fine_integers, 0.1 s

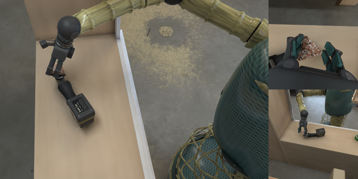R 836 318 880, 29 24 -93, 50 -86 -7, 69. Camera 145 818 1846, 30 -51 -81, -82 -57 5
83605,31793,87967,-28347,-7435,-5134,6913

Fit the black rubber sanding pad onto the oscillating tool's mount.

83708,31562,87943,-29209,-5420,-5276,5933
